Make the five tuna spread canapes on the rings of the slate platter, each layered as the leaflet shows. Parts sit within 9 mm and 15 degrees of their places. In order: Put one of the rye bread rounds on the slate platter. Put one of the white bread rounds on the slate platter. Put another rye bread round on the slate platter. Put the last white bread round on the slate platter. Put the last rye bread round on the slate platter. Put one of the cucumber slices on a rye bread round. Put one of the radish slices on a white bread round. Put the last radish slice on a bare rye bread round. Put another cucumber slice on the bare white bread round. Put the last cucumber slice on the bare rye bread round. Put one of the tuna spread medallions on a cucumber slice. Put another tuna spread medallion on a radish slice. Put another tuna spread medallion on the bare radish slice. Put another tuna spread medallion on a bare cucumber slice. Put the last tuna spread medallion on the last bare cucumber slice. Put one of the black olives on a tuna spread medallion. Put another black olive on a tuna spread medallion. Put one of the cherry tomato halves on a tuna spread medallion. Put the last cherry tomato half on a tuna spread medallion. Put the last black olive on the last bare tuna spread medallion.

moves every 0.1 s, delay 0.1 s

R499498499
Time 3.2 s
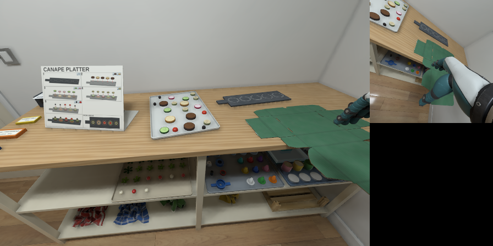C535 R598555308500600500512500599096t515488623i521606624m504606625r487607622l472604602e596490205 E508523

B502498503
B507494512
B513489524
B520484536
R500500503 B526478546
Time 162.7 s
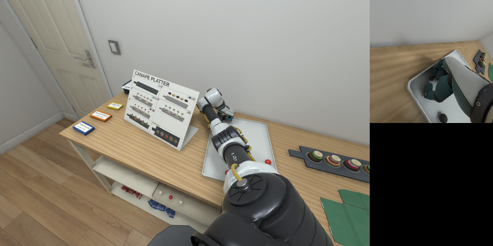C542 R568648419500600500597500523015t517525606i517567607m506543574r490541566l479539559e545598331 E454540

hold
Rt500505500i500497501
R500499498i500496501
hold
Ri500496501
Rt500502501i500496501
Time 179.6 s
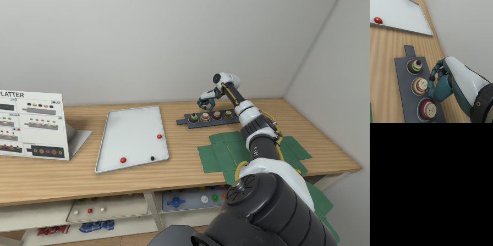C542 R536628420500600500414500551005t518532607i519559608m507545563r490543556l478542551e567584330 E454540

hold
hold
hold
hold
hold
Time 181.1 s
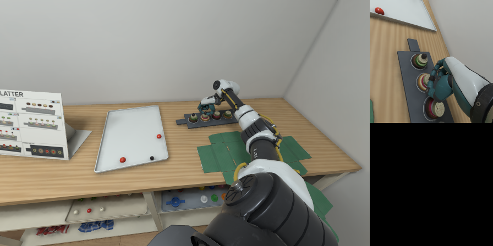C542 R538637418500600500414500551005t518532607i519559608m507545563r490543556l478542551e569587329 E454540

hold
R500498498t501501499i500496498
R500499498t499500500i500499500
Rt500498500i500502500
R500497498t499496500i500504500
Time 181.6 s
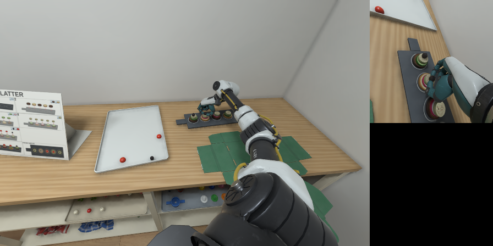C542 R538637419500600500414500551006t518531607i519560608m507545563r490543556l478542551e568587329 E454540

R499488498t499489499i499511499m500499503r500499502l500499501
R497478497t497483501i497519499m500499506r500500504l501497503
R486472491500498500500t498489500i498515500r500499504l500499504
R472473483500497500500t499494500i498508500m500500506r500498507l500499503
R460481477500496500500t501499500i499501500m500500506l500501504
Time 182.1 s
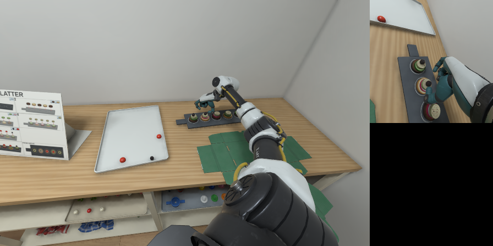C542 R532628416500600500413500549031t515516607i517579607m506544569r490542561l478540555e572584328 E454540

R453490473500495500500r500499504l501499504
R450496471500494501500r500500502l501499504
R449498470500494501500
R450499469500494500500
R450498469500494500500
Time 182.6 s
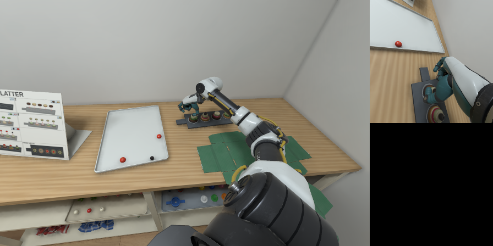C542 R507626401501600500408500540031t516515607i516579607m506544574r490540566l479539559e571590326 E454540

R452498468500494500500
R452498467500494500500
R453498466500494500500
R453498465499494500500
R454498464499494500500
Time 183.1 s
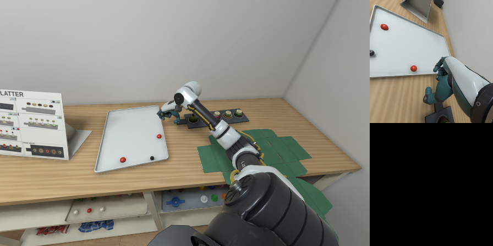C542 R482626384501600500405501530031t516515607i516579607m506544574r490540566l479539559e554607322 E454540

R454498463500494501500
R455499462500494500500
R457499462500494500500
R457498461500494500500
R458499460500494500500
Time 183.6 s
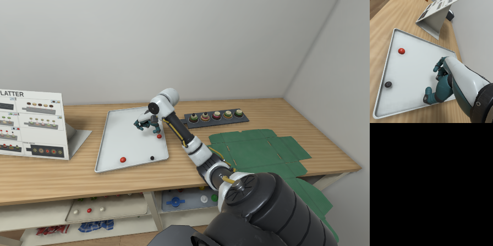C542 R460626364500600500402500520031t516515607i516579607m506544574r490540566l479539559e528620312 E454540

R458502459500494500500
R460507460500494500500
R464515462500495500500
R470522467500495500500
R481524477
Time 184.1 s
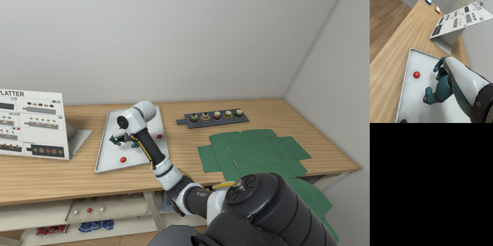C542 R440633345500600499401500510031t516515607i516579607m506544574r490540566l479539559e504626292 E454540

R490521488
R497512495
R500503498501500500500
R500499498
hold
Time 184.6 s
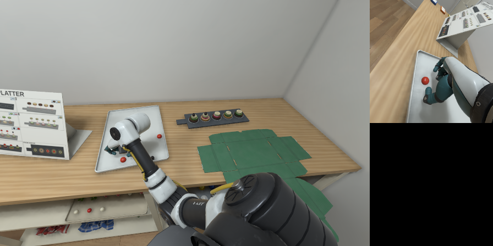C542 R438639342500600500400500509031t516515607i516579607m506544574r490540566l479539559e503628286 E454540

R499500498t500504499i501495500
R499507499t500505499
R498515498i500495500
R498518498500499500500t500504500i500495500
R499516498i500495500
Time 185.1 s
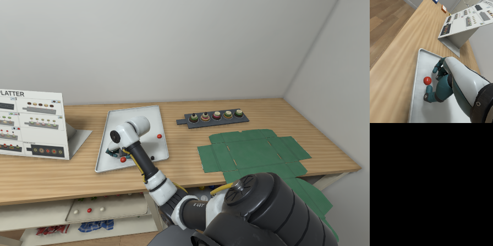C542 R437644341500600500400500509023t516520606i517572607m506544574r490540566l479539559e504629285 E454540

R500511499t501503500i501495500
R500506499i501495500
Rt501503500i501495500
Rt500503500i500496501
Rt500504500i500496501
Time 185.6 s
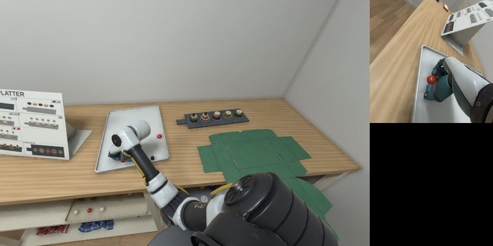C542 R437648342500600500400500508016t517524606i518565607m506544574r490540566l479539559e505629284 E454540

Rt500504500i500496501
Rt500499500i500499500
Rt500501499i500498499
Rt501504498i501496498m500500497r500500497l500500497
hold
Rt500505498i501495498m500500497l501500497
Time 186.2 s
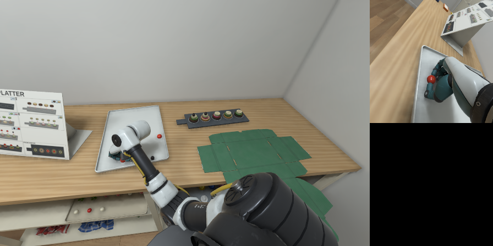C542 R437648342500600500400500508012t518527606i518564607m507544572r490540563l479539557e505629284 E454540

R500498498m500500497r500500497l501501498
R500490499m500500497l501501498
R501479501500501500500t499503498m500500497r500500497l500500498
R507466509500502500500m500500497r500500497l500500498
R515460517500503500500
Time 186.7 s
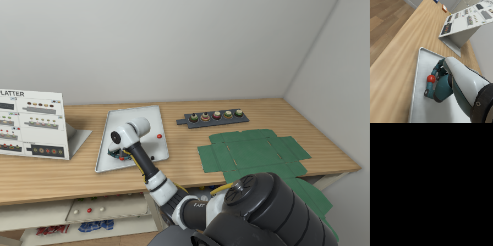C542 R438640343500600500400500510011t518528607i518564608m507544567r491540560l479540554e504628287 E454540

R523463528500504500500m500500497r499501497l500501498
R529470535500505500500
R534479539500506500500
R536485539500507500500m500501498r500501499l500501499
R538491539500507500500
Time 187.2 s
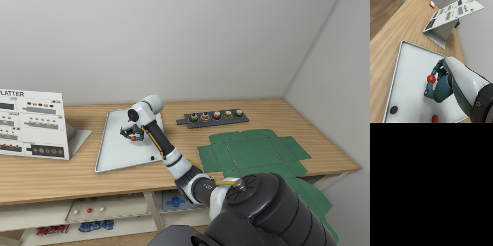C542 R453627362500600500402500519011t518528607i518564608m507544564r490541557l479541552e519621308 E454540

R539495538500507500500
R541498537500507500500r500501499
R542498536500507500500
R543498535500507500500
R544498533501507500500
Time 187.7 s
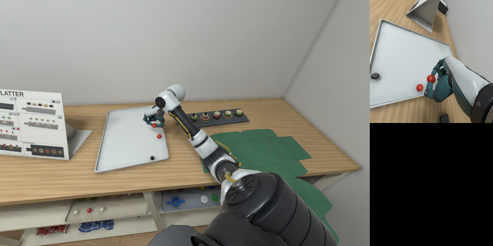C542 R474626382500600499405501531012t518528607i518564608m507545563r490542556l478542551e543611321 E454540

R545498532501507500500
R546498531500507500500
R547498529500507500500
R548498527501507500500
R549498526501507500500
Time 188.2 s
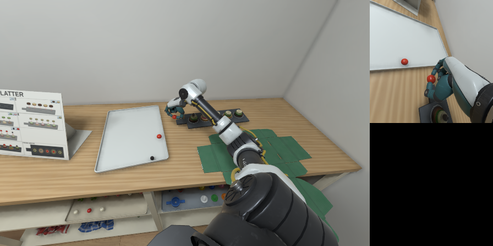C542 R498626399500600500410501543012t518528607i518564608m507545563r490542556l478542551e563597326 E454540

R550498525501507500500
R551498524500507500500
R551498522500507500500
R552498520500507500500
R553498518501507500500
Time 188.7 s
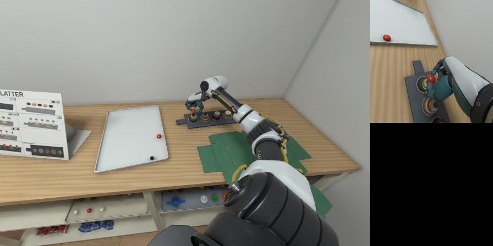C542 R522626411500600500415500553012t518528607i518564608m507545563r490542556l478542551e573586327 E454540

R553498517501507500500
R553499515500507499500
R552505513500507499500
R547512510500506499500t498502498i501493497r500501500
R533518506500504500500
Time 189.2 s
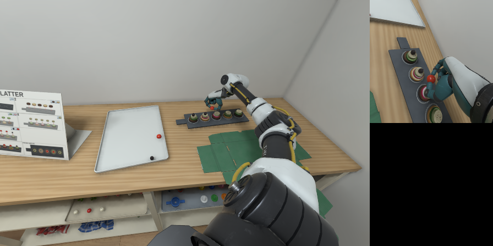C542 R552629422500600500423500564012t518528607i518564608m507545563r490543556l478542551e576578328 E454540

R517521502
R506517499
R500511497
R499505496
hold
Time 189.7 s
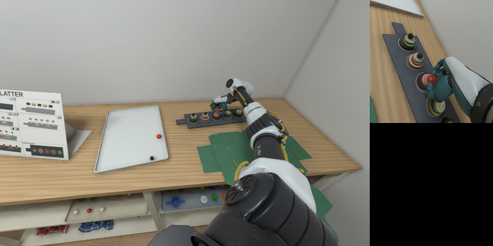C542 R557637423500600500424500565012t517528607i518564608m507545563r490543556l478542551e571582329 E454540

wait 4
R499497497
hold
hold
hold
Rt500501499i501496498
R500498497t501500500i500499500
Rt500498500i500502500
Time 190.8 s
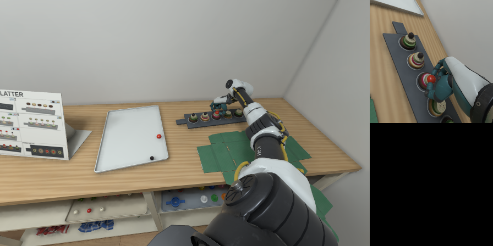C542 R557637423500600500424500565012t517528607i518564608m507545563r490543556l478542551e572582329 E454540

R499497497t499495500i499505500
R498489497t498490501i498512500m500499503r500499502l500499501
R496479497500501500500t497489501i498513500m500499506r500500504l500499504
R484473497500504500500t499493500i499509499r500499504l500499503
R468474496500508500500m500500506l501499506
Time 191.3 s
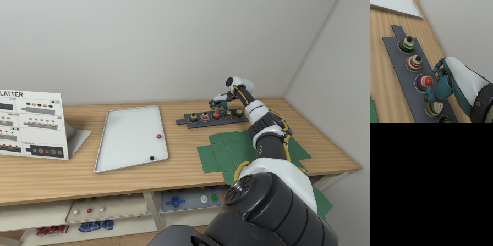C542 R555632423500600500425500566029t515517608i516577608m507544567r490543559l478540554e573580329 E454540

R454481495501510500500m500500506r500497504
R447489494501512500500r500498504
R444495491500513500500r500499504l500500502
R445498488500514500500
R446499485500514500500r500500502
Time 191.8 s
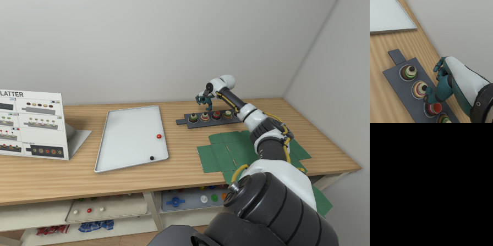C542 R531626420501600500440501580031t516516607i516579607m507544574r490540564l479540559e575584326 E454540

R447498482500514501500
R449498478500514500500
R450498475500514500500
R452498471500514500500
R454498468500514500500
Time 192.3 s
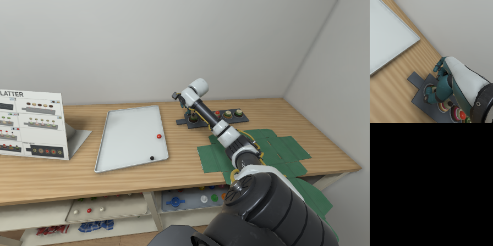C542 R504626409500600500462500593031t516516607i516579607m507544574r490540566l479540559e558603324 E454540

R457499465500513499500
R459500463500513499500
R461504460500513499500
R464509459500512500500
R469516460500511500500
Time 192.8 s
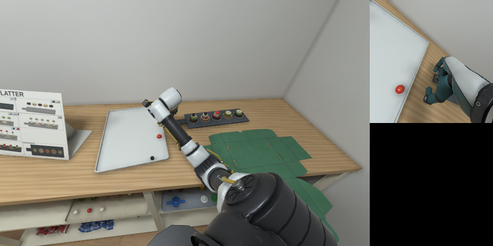C542 R483627390500600500486500599031t516516607i516579607m507544574r490540566l479540559e531619313 E454540

R476522465500509499500
R484524475499506499500
R492520487500503499500
R498511496
R500504498
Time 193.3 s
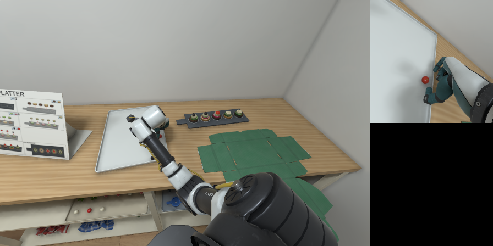C542 R474638378501600500498500600031t516516607i516579607m507544574r490540566l479540559e517628297 E454540

hold
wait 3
R500498500
hold
hold
hold
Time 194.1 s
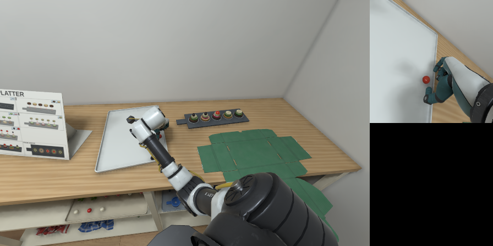C542 R474639378500600500498500600031t516516607i516579607m507544574r490540566l479540559e517628297 E454540

R500507500t501504499i501495500
R501515502t501505499
R501518502
R501516501t500504500i500495500
R500511499i500495500
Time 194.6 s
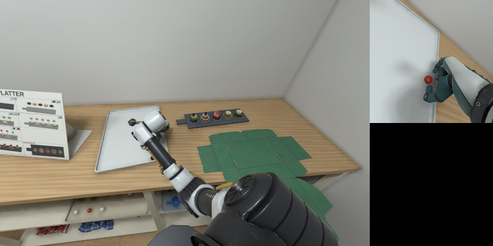C542 R474645379501600500498500600024t517520606i517574607m507544574r490540566l479540559e519629295 E454540

R500506498
Rt501502500i501495500
hold
R500499499t501503500i501496501
Rt500503500i500496501
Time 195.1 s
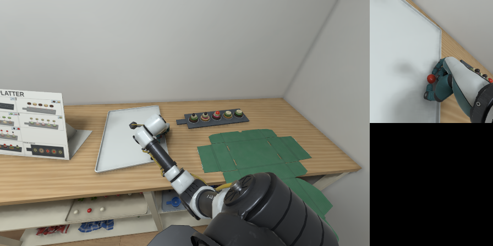C542 R474648379500600500498500600017t517523606i518567607m507544574r490540566l479540559e519629295 E454540

Rt500504500i500496500
Rt500504500i500495500
Rt500500499i500499500
Rt500502499i500497499m500500498r500500498l500500499
Rt501504498i501496498m500500497r500500497l501500497
R500498498m500500497
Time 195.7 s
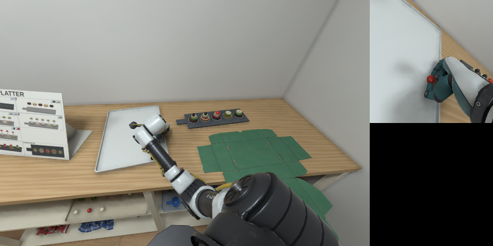C542 R474648379500600500498500600012t517526606i518564607m507544573r490540565l478540559e519629295 E454540

R500489499t500505498i501495498m500500497r500500497
R501478501i501494498m500500497r500500497l500500498
R508465509500496501500m500500497l500500498
R517459518500491500500t499503498m500500497r500500497l500500498
R528462528500487500500m500500497r500500497l500501498
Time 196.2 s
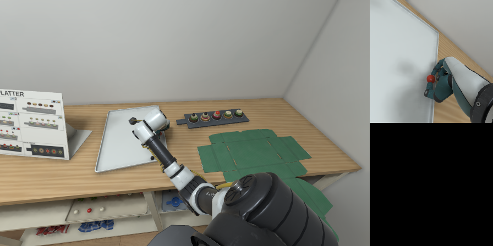C542 R476638382500600500494500600011t518528607i518564608m507544568r491540561l479540555e522626303 E454540

R535469534500485500500
R540478536500484500500m500500497r500501498l500501498
R542485535500484500500
R544492533500485501500
R546496532500486501500m500501499r499501499l500501499
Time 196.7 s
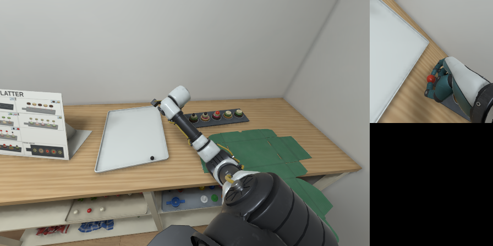C542 R495626400501600500467501594011t517528607i518564608m507544564r491541557l479541552e551610321 E454540

R548497530500488501500
R550497528501490501500
R552498525501491500500r500502499l500500499
R553498522501492500500
R554498519500494501500
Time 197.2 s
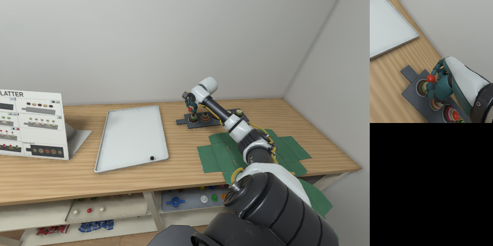C542 R520626416501600500448501586012t517528607i518564608m507545563r490542556l478542551e572590325 E454540

R555498516500496501500
R555498513
R556498510501499500500
R557498507
R556499504500502499500
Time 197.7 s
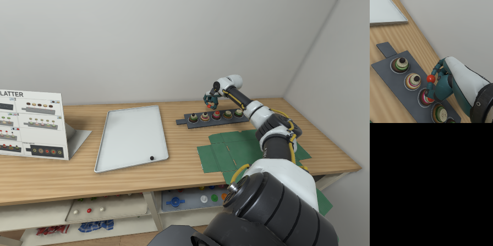C542 R546626424500600500444500583012t517528607i518564608m507545563r490543556l478542551e579578326 E454540

R555505501500503499500
R551511499500504500500
R537517497500503500500
R520521496500502500500
R507518496
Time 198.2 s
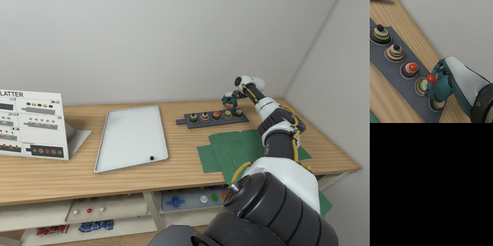C542 R573631427499600500448500585012t517528607i518564608m507545563r490543556l478542551e578575327 E454540

R500512496
R498505496
hold
hold
hold
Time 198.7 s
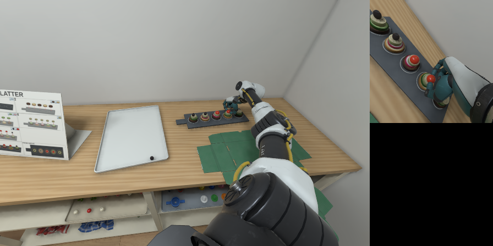C542 R575637427500600500448500586012t517528607i518564608m507545563r490543556l478542551e575579328 E454540

hold
Rt500501499i501497498
R499498497t501500500i500499500
Rt500498500i500502500
R498497496t499495501i499504500
R498488496t498491500i499510500m500499503r500499502l500499501
R496478496500499500500t499493500m500500506r500497503l501497503
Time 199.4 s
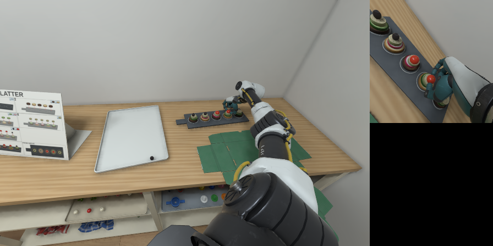C542 R575636427500600500448500586019t517523607i517569608m507544564r490543556l478542551e575578328 E454540

R481471497499494500500t499497499i499505499m500500506r500498506l500499504
R463472497499489500500m500500506r500499504l501499503
R450479495499486499500t500501500i500499500m500499505r500500503l501500506
R444487490498483499500m500499504r500500502
R443490485498482499500r500500502
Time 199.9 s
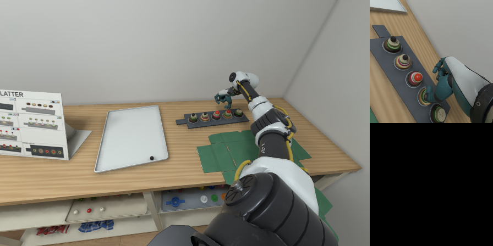C542 R556625425501600498432503573024t516520607i517574608m507543573r490540562l479539558e573578330 E454540

R445490481498483500500r500500502
R448492475498484500500m500500501r500500502
R449494472498484500500r500500502
R450495469499484500500r500500502
R452496468499485500500
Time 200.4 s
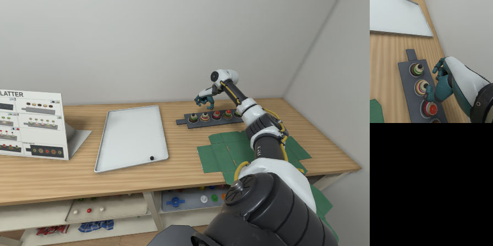C542 R529622413504600496414505550023t516520607i517573608m507543574r490540565l479539559e572583329 E454540

R453496465500486500500
R453496464500486500500
R455497462500486500500
R455498461500485500500
R458499460500486500500
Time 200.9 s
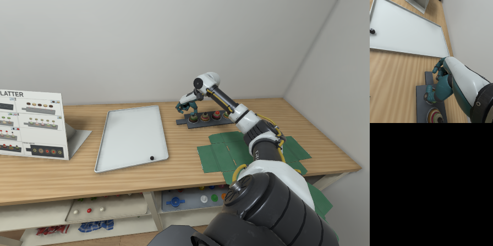C542 R505622394506600497404506526023t516520607i517573608m507543574r490540566l479539559e570589327 E454540

R459500459499486501500
R462502456499486501500
R463502455500487501500
R466504453500487502500
R467507452500487503500
